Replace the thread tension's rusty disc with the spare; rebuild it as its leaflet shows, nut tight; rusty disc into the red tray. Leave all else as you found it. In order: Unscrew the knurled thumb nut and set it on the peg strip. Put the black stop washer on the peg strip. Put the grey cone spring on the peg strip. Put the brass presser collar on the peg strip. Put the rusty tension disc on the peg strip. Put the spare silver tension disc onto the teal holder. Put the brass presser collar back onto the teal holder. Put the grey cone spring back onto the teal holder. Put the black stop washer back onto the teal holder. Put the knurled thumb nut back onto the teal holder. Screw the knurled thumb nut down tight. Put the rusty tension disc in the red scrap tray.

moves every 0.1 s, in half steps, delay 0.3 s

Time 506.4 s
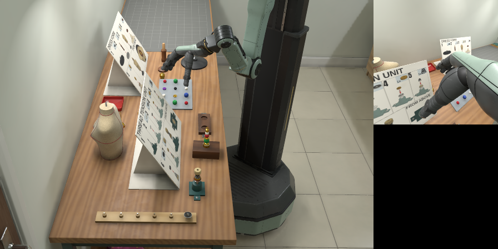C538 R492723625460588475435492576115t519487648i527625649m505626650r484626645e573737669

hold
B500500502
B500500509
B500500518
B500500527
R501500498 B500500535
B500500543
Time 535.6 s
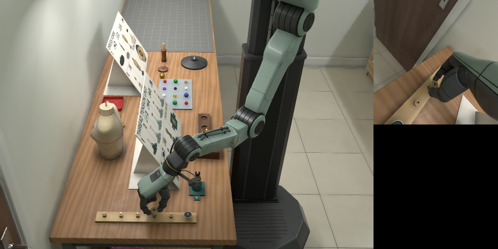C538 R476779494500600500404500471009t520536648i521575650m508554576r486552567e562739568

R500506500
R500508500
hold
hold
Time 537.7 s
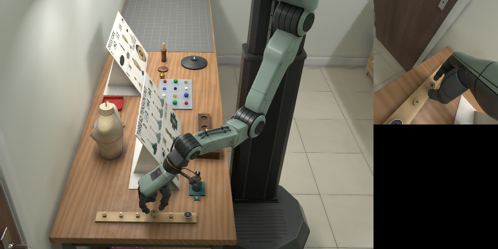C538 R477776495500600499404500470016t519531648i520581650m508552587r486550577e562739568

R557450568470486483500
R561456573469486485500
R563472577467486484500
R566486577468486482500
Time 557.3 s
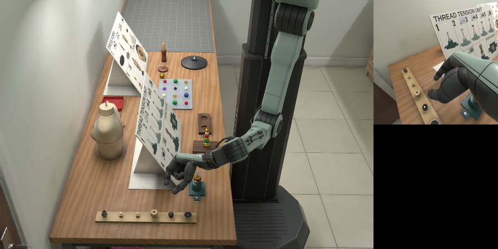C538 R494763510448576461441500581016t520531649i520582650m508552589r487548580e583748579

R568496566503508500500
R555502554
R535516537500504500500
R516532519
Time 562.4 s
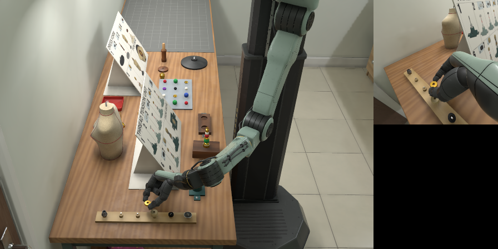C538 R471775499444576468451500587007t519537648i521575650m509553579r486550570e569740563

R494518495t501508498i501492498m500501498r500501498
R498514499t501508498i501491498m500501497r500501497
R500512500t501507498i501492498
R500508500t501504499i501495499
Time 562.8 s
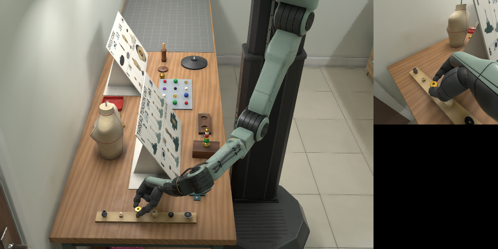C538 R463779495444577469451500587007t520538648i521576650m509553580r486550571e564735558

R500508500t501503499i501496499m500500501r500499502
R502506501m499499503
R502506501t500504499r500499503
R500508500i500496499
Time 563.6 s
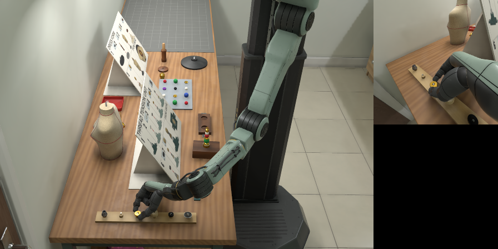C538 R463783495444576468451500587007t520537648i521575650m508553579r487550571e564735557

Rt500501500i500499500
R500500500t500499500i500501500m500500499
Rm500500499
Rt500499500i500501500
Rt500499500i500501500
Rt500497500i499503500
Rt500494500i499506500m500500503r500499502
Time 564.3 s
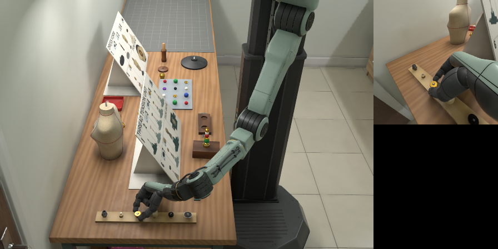C538 R463784495444576468451500587009t519536648i521577650m508553579r487550571e564735557

Rr500499505
Rt500496500r500499506
Rm500500503r500499505
hold
R502496501m500500503r500500502
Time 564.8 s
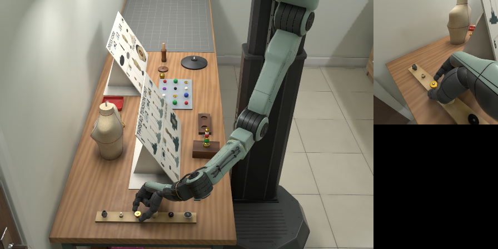C538 R463784495444576468451500587018t519530649i520583650m508553582r487549575e564735557

R506482505m500500503
R514468508
R526466516m500500503
R539472525m500500503
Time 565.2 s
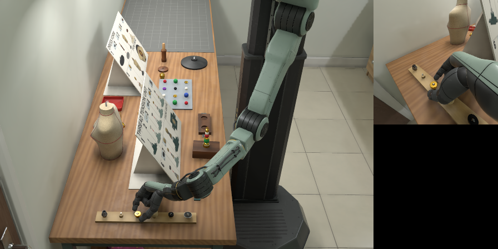C538 R463783495444576468451500587019t519529648i520583650m508552585r487548579e564735557

R556478538
R573478550500498500500
R581476556
R582474557
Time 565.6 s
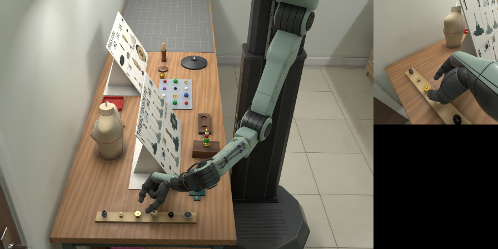C538 R470776500444576468451500587019t519529648i520583650m508552588r487549580e568739562

R584476558500498500500
R584476558
R582476557
R582476557503498500500
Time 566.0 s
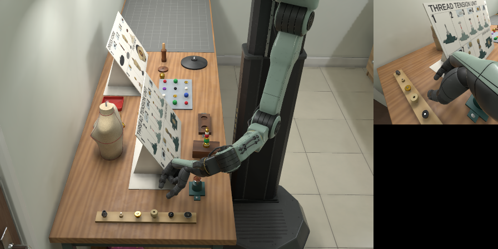C538 R488770512444576467450500586019t519529648i520583650m508552589r487549580e580747576

R579478554
R573480550
R554490539500500500500
R536504526
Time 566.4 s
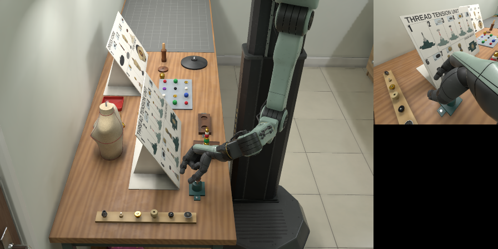C538 R507765525445577467448500585019t519529648i520583650m508552589r487549580e591751591

R515526511
R500542500
R492548494
R490544493
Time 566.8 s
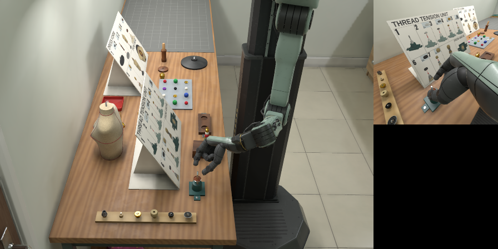C538 R518764532445576466448500585019t519529648i520583650m508552589r487549580e596752602

R492534494
R494520498
R498510499
R500502500
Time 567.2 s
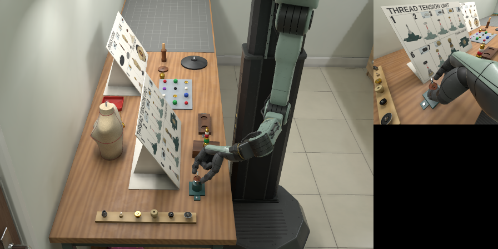C538 R516774531445577467448500585019t519529648i520583650m508552589r487549580e597752603

hold
hold
Rt500501500i500497500
Rt500504500i500494500
hold
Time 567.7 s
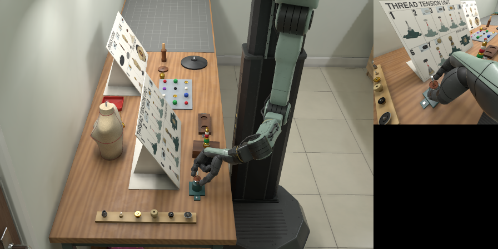C538 R515775531445577467448500585019t519529648i520583650m508552589r487549580e597752603

Rt500504500i501494500
Rt500504500i501494500
Rt500499500i500498499
Rt500503499i500495498m500500499r500500499
Rt501506499i501493498m500500496r500500496
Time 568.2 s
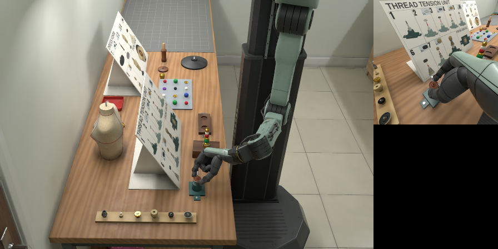C538 R515775531445577467448500585013t519533649i520578650m508552589r487549580e597752603

Rt501506499i501494499
Rt501506499m500500496r500500496
Rm500500496r500500497
Ri501494498m500500496r500500497
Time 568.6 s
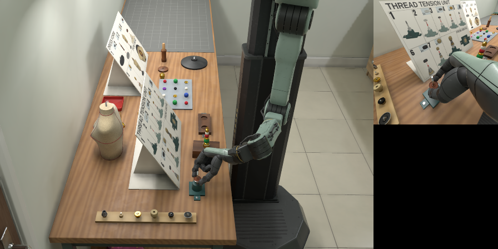C538 R515775531445577467448500585012t519533648i521576650m508552588r487549578e597752603

R500498500m500500496r500501497
R500488500
R500476500m500501497r500501498
R500470500
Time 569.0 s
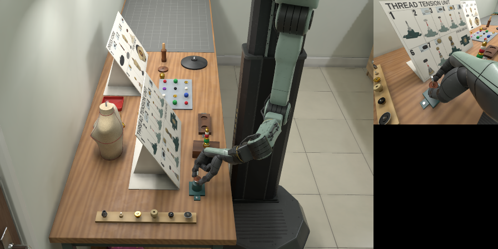C538 R515775531445577467448500585011t520534649i521576650m508552582r487549573e597752603

R500468500r500501498
R500468500
R500470497
R499470494
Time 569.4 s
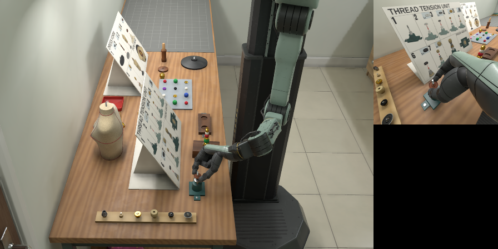C538 R515771531445577467448500585012t520534649i521576650m508553578r487550570e597752603

R499472492
R496474475500498500500
R491478451
R483480428500498500500
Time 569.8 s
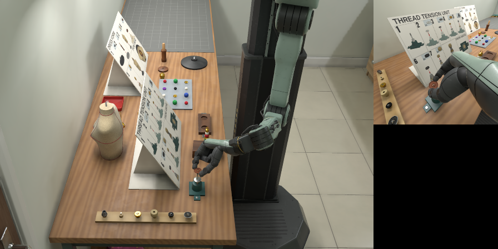C538 R515764530445577467448500585012t520534649i521576650m508553578r487551569e596752600

R473482411
R454488413500496500500
R436494424
R417500440498496499500
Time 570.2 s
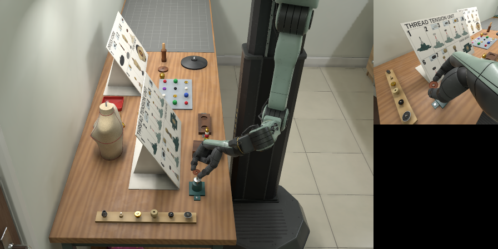C538 R513759520446577466447500585012t520534649i521576650m508553578r487551569e592751589

R407506451
R400514460499496502500
R401522470499496502500
R402534486499496502500
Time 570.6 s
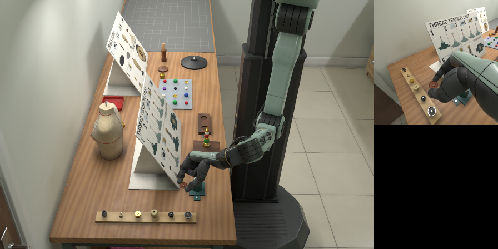C538 R500758503447577465445500584012t520534649i521576650m508553578r487551569e583746572

R403544502499496502500
R411550517498496499500
R423552528498496499500
R443544528
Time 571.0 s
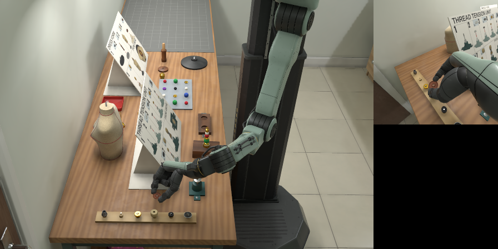C538 R477763496447577464443500582012t520534649i521576650m508553578r487551569e572741564

R462532522
R481516513
hold
hold
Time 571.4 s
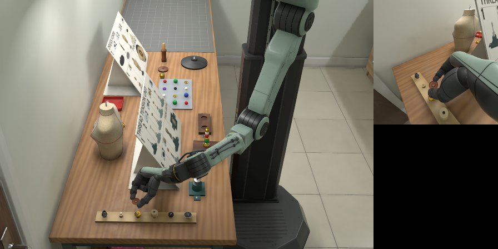C538 R460773500449577463441500581012t520534649i521576650m508553578r487551569e565739565

hold
R483506490
R465512477
R458514472
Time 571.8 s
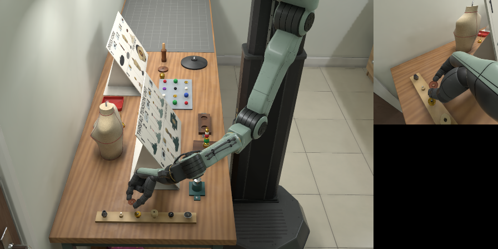C538 R458775502448577462441500581012t520534649i521576650m508553578r487551569e564739565

R463516476
R478518486
R494520495
R500516500
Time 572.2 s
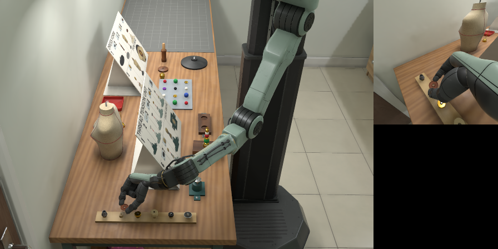C538 R450778497448577462441500581012t520534649i521576650m508553578r487551569e559734561

R501512498
R500510500
R500508500
R500508500
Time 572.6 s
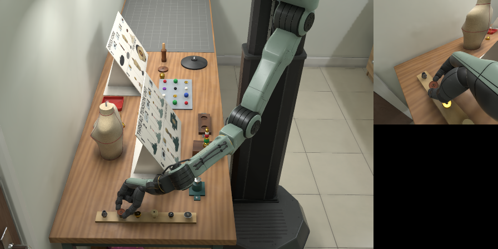C538 R449782496448577462441500581012t520534649i521576650m508553578r487551569e556732558

R500508500
hold
R500502500t502507498i500495499
hold
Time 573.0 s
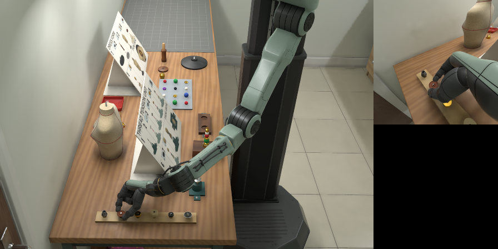C538 R449784496448577462441500581012t520534649i521576650m508553578r487551569e556731558

hold
Rt500504499i500496499
Rt500501500i500498500
Rt500499500i500500499
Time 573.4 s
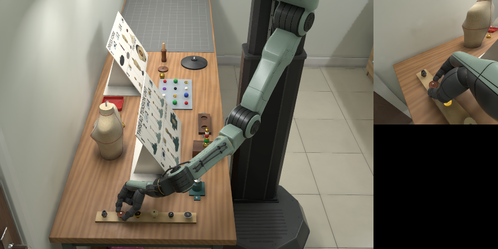C538 R448784496448577462441500581011t521534648i521577650m508553578r487551569e556731558

Ri500501500
Rt500499500
Rt500499500i500501500
Rt500497500i500503500
Rt500496500i499504500
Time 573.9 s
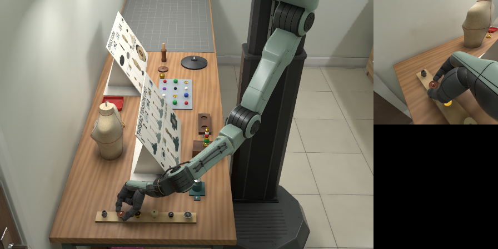C538 R448784496448577462441500581014t521533648i521578650m508553578r487551569e556731558

Rt499498500i499504500m500500502r500499503
Rr500499504
R502498501i500502500m500500502
R505484504m500500502r500499504
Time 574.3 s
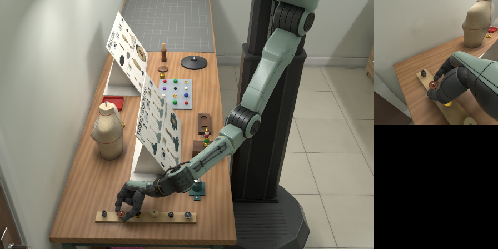C538 R448784496448577462441500581018t521530648i520581650m508553578r487551569e556731558

R511468505500498500500m500500502r500499505
R522468504500494500500m500500503r500499505
R536478501500490500500
R556486498502482501500m500500503r500500502
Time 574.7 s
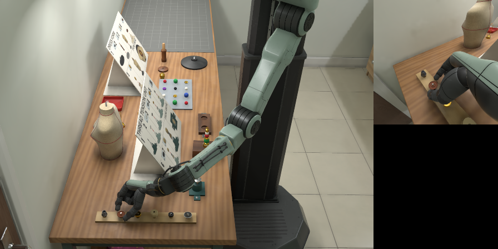C538 R449783496448577462441500581020t520529648i520583650m508553580r487549574e556732558

R574492496502476501500
R587494499500472500500m500500503
R593494500501468498500
R594496506501468498500m500500503
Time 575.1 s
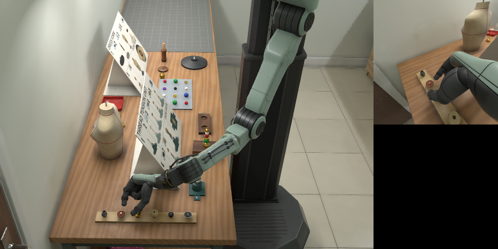C538 R457777496452577458434500576020t520529648i520584650m508553584r487548579e563738564

R594496513500468500500
R594498523501466498500m499500502
R591498531501466498500m499500502
R584498533500468500500
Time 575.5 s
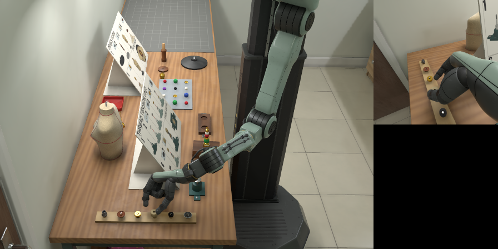C538 R478776496463578450419500559020t520529648i520584650m508553587r487548579e577747577

R577500533500472500500m500500501
R559500528501478498500
R540500519500484497500
R519502508
